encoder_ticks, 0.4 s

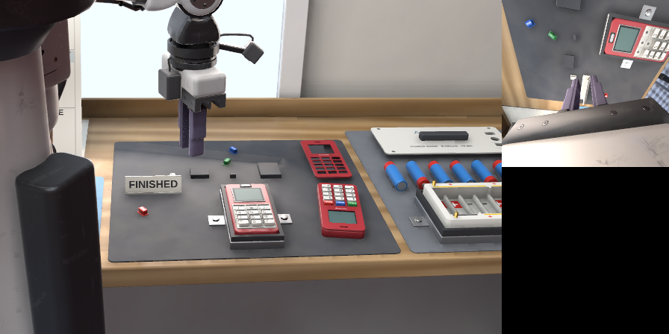R joints -61 101 95 105 81 83 -6, 730 76 74, 0 0 -100, -59 -81 0, 20. Torso joints 595. Base. Camera -142 -391 554, 82 35 -46, 42 -91 5
1354,3194,3128,3237,2964,2987,1975,20,595,0,0,2048

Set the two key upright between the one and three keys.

1338,3153,3159,3197,3007,2973,2244,20,595,0,0,2048
